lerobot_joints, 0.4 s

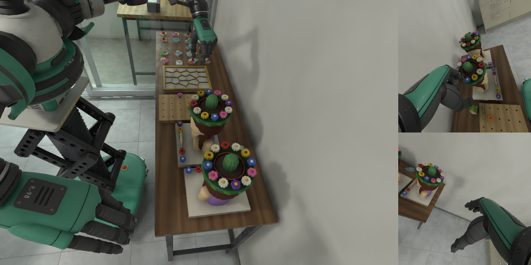R joints 3 71 47 114 79 -103 10, 367 -461 454, 0 0 -100, 100 0 0, 96, tips 15 -12 123, 21 106 124, 4 106 125, -13 107 122, -28 104 102. L joints 89 57 -72 95 106 -71 -15, 505 173 368, -11 -7 -99, -58 81 0, 24, tips 15 -20 124, 15 -74 125, 7 -43 74, -10 -40 65, -22 -40 58. Torso joints 315. Base. Camera 510 -557 814, 4 63 -77, 99 6 10
{"right_j1.pos": 2.5, "right_j2.pos": 71.2, "right_j3.pos": 46.8, "right_j4.pos": 114.0, "right_j5.pos": 79.4, "right_j6.pos": -102.6, "right_j7.pos": 10.2, "right_grip.pos": 100, "right_thumb_x.pos": 15.0, "right_thumb_y.pos": -12.0, "right_thumb_z.pos": 123.1, "right_index_x.pos": 21.1, "right_index_y.pos": 105.6, "right_index_z.pos": 124.2, "right_middle_x.pos": 4.0, "right_middle_y.pos": 106.3, "right_middle_z.pos": 125.3, "right_ring_x.pos": -12.5, "right_ring_y.pos": 106.7, "right_ring_z.pos": 121.6, "right_little_x.pos": -28.2, "right_little_y.pos": 104.4, "right_little_z.pos": 102.2, "left_j1.pos": 89.4, "left_j2.pos": 57.2, "left_j3.pos": -71.7, "left_j4.pos": 95.5, "left_j5.pos": 105.9, "left_j6.pos": -71.4, "left_j7.pos": -14.7, "left_grip.pos": 25, "left_thumb_x.pos": 15.4, "left_thumb_y.pos": -19.9, "left_thumb_z.pos": 123.9, "left_index_x.pos": 15.4, "left_index_y.pos": -74.1, "left_index_z.pos": 125.2, "left_middle_x.pos": 6.6, "left_middle_y.pos": -43.4, "left_middle_z.pos": 73.6, "left_ring_x.pos": -9.5, "left_ring_y.pos": -40.3, "left_ring_z.pos": 64.9, "left_little_x.pos": -21.8, "left_little_y.pos": -40.1, "left_little_z.pos": 57.9, "t1.pos": 315.1, "forward.pos": 0.0, "left.pos": 0.0, "turn_left.pos": 0.0}

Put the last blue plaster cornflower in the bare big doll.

{"right_j1.pos": 2.5, "right_j2.pos": 71.3, "right_j3.pos": 46.7, "right_j4.pos": 114.0, "right_j5.pos": 79.4, "right_j6.pos": -102.5, "right_j7.pos": 10.2, "right_grip.pos": 100, "right_thumb_x.pos": 14.9, "right_thumb_y.pos": -12.0, "right_thumb_z.pos": 123.1, "right_index_x.pos": 21.1, "right_index_y.pos": 105.6, "right_index_z.pos": 124.3, "right_middle_x.pos": 3.9, "right_middle_y.pos": 106.3, "right_middle_z.pos": 125.3, "right_ring_x.pos": -12.6, "right_ring_y.pos": 106.7, "right_ring_z.pos": 121.6, "right_little_x.pos": -28.2, "right_little_y.pos": 104.3, "right_little_z.pos": 102.2, "left_j1.pos": 88.8, "left_j2.pos": 63.2, "left_j3.pos": -70.4, "left_j4.pos": 102.6, "left_j5.pos": 106.0, "left_j6.pos": -71.2, "left_j7.pos": -13.0, "left_grip.pos": 25, "left_thumb_x.pos": 15.6, "left_thumb_y.pos": -20.5, "left_thumb_z.pos": 123.9, "left_index_x.pos": 15.4, "left_index_y.pos": -73.5, "left_index_z.pos": 125.1, "left_middle_x.pos": 6.6, "left_middle_y.pos": -43.5, "left_middle_z.pos": 73.8, "left_ring_x.pos": -9.6, "left_ring_y.pos": -40.3, "left_ring_z.pos": 65.4, "left_little_x.pos": -21.5, "left_little_y.pos": -39.7, "left_little_z.pos": 59.2, "t1.pos": 315.1, "forward.pos": 0.1, "left.pos": -0.2, "turn_left.pos": 0.0}
